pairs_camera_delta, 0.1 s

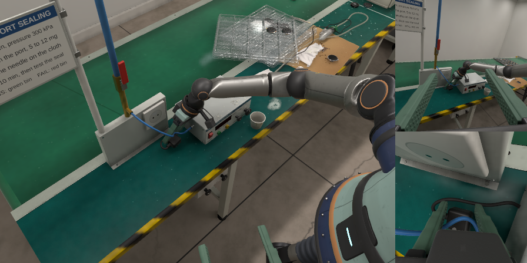R -92 18 1083, -47 63 62, 52 -37 77, 45. L 53 165 463, -21 -72 66, 94 -33 -6, 80. Camera 901, 1 -62 -78

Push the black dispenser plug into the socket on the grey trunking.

R: position x=+0 y=+0 z=-1 rotation rx=+0.5 ry=+0.4 rz=-0.3 grip=-10 | L: position x=+0 y=+0 z=+0
